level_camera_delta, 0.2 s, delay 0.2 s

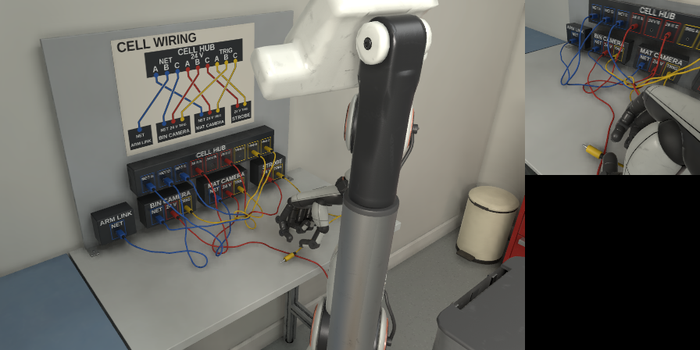R 96 740 988, -27 90 -34, -78 0 62, 8, tips 24 45 154, 25 88 157, 9 62 105, -14 57 94, -31 55 84. Base. Camera 772, 1 47 88, 100 -1 0

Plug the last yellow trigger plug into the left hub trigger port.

R494508490500497500499t499500500i500499500m500500501l500500500 B500500500
